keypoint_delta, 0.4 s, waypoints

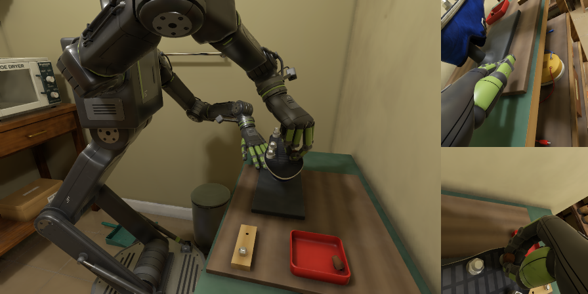R 171 234 529, 0 100 0, 63 0 -78, 7, tips 16 35 124, 24 60 125, 5 55 123, -10 40 60, -21 40 55. L 106 403 804, 5 99 -15, -26 16 95, 28, tips 56 -104 74, 26 -141 101, 4 -153 102, -18 -145 97, -40 -123 85. Base. Camera 400, -1 38 93, 100 2 0

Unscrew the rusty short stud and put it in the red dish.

R502499499498501479503501521t499508497i498491497m501501501r500501496l500501497 L501512496496497501488506529t500500500i500497496m502524520r500500500l500500500 B500500500
